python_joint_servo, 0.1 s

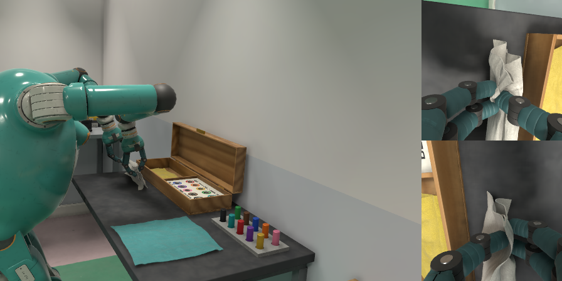R joints 106 28 -91 109 -107 76 107, 402 46 76, 27 0 -96, -96 0 -27, 0, tips 0 8 140, 12 24 146, -12 23 146. L joints 93 77 -94 142 -125 69 95, 378 211 80, 36 -1 -93, 93 0 36, 0, tips 0 12 142, 12 -3 142, -12 1 146. Torso joints 460. Base. Camera -88 -1377 508, 49 85 -19, 87 -48 6
right.servo_j([1.857, 0.485, -1.592, 1.899, -1.868, 1.326, 1.875])
right.gripper.move(0.000)
right.move_thumb(0.000, 0.008, 0.140)
right.move_index(0.012, 0.024, 0.146)
right.move_middle(-0.012, 0.023, 0.146)
left.servo_j([1.624, 1.350, -1.644, 2.486, -2.185, 1.207, 1.655])
left.gripper.move(0.000)
left.move_thumb(0.000, 0.012, 0.142)
left.move_index(0.012, -0.003, 0.142)
left.move_middle(-0.012, 0.001, 0.146)
torso.move(0.460)
base.move(0.000, 0.000, 0.000)

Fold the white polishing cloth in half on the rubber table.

right.servo_j([1.834, 0.478, -1.598, 1.911, -1.875, 1.317, 1.891])
right.move_thumb(0.000, 0.020, 0.132)
right.move_index(0.012, 0.009, 0.141)
right.move_middle(-0.012, 0.005, 0.140)
left.servo_j([1.600, 1.339, -1.652, 2.481, -2.172, 1.200, 1.651])
left.move_thumb(0.000, -0.005, 0.133)
left.move_index(0.012, 0.005, 0.138)
left.move_middle(-0.012, 0.019, 0.135)
